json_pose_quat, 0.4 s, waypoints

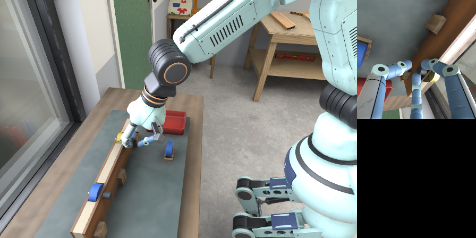R 521 242 91, 36 7 -93, 91 16 37, 21, tips 0 -18 146, 16 9 147, -16 9 147. Base. Camera 298 625 508, 20 -76 -62, -96 -28 4
{"arm": {"position": [0.521, 0.242, 0.091], "rotation": [0.120, 0.631, 0.752, 0.145], "gripper": 0.021, "thumb": [0.000, -0.018, 0.146], "index": [0.016, 0.009, 0.147], "middle": [-0.016, 0.009, 0.147]}, "base": [0.000, 0.000, 0.000]}

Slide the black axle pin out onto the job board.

{"arm": {"position": [0.523, 0.243, 0.090], "rotation": [0.120, 0.631, 0.752, 0.146], "index": [0.016, 0.009, 0.146], "middle": [-0.016, 0.009, 0.146]}}
